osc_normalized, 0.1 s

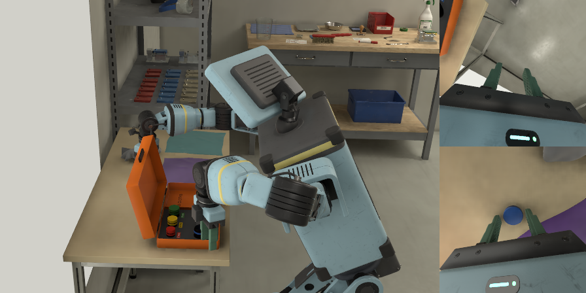R 622 -412 21, 8 -5 -100, -41 -91 1, 52. L 341 294 166, -1 1 -100, -43 90 1, 45. Base. Camera 295 1613 1052, 2 -91 -41, -100 -3 3

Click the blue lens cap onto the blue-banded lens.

[0.000, 0.000, 0.000, 0.000, 0.000, 0.000, 0.05, 0.000, 0.000, 0.000, 0.000, 0.000, 0.000, 0.19, 0.000, 0.000, 0.000]
